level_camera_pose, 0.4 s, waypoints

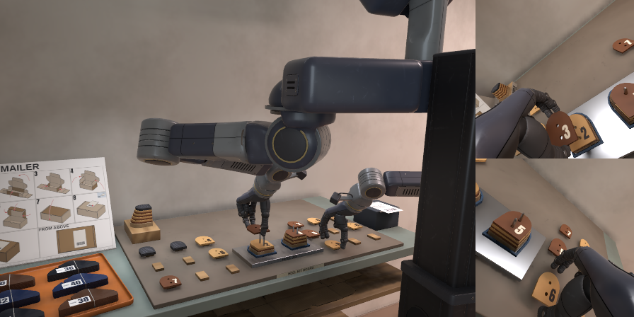R 304 458 1123, -1 100 2, -46 -2 89, 65, tips 15 7 125, 24 87 126, 7 87 125, -10 40 66, -21 39 59. L 59 393 1051, 0 100 2, 48 2 -88, 55, tips 15 -10 124, 24 -80 126, 6 -80 125, -10 -43 56, -22 -42 51. Base. Camera 497, 0 18 98, 100 -1 0
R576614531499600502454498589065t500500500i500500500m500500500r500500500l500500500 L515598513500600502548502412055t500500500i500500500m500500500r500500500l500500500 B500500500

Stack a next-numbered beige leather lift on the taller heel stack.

R576617531499600502454498589051t500506500i500491500m500491500l499500500 L518599514500600502548502413040t502477497i498512499m500511498
